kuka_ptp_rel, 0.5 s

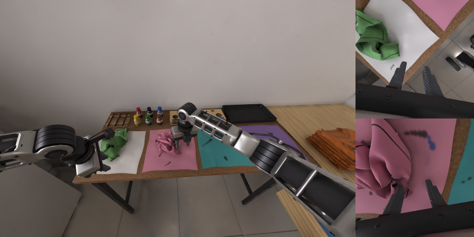R joints 54 10 -64 71 53 -92 35, 480 -25 832, -1 6 -100, 30 -95 -6, 46. L joints 71 76 -91 136 59 -72 4, 341 270 913, 26 0 -97, -84 -49 -22, 36. Torso joints 450. Base. Head 0 42. Camera 124 0 1330, 74 0 -67, 0 -100 0

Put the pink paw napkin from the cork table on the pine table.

R: PTP_REL {A1 -1.08, A2 -0.89, A3 -0.61, A4 -2.57, A5 -0.99, A6 2.31, A7 -1.02}
